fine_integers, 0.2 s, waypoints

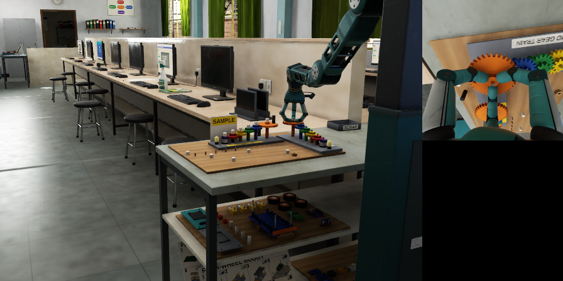R 638 -122 859, -1 3 -100, -82 57 2, 16, tips 0 -17 135, 14 8 135, -14 8 136. Base. Camera -960 968 1241, 89 -38 -24, -40 -92 0
63814,-12238,85855,-14483,27849,452,1632,0,-1693,13547,1432,827,13548,-1378,795,13562,0,0,0

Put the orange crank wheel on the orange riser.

63817,-12240,85546,-14474,27852,449,165,0,-1298,13383,661,343,13044,-579,296,12964,0,-1,-2
